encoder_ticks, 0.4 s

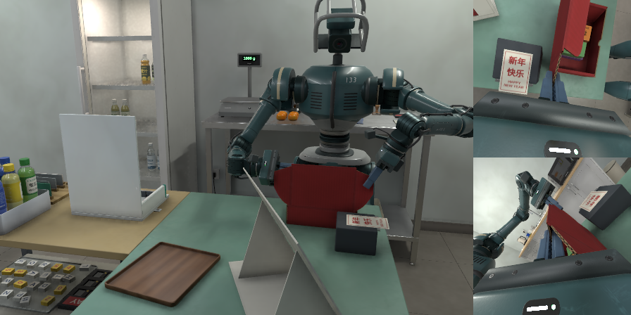R joints 33 25 -28 76 123 -73 -40, 502 -61 179, -3 100 0, 73 2 -68, 3. L joints 71 45 -70 89 98 -75 -50, 516 151 159, 3 -49 -87, -100 -2 -2, 3. Torso joints 412. Base. Camera 1738 147 559, -91 -31 -26, -32 95 -1
2425,2336,1725,2916,3452,1216,1594,3,2852,2559,1249,3060,3158,1192,1481,3,412,0,0,2048

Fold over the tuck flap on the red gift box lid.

2433,2385,1682,2978,3499,1264,2003,18,2853,2557,1249,3058,3159,1189,1481,3,412,0,0,2048
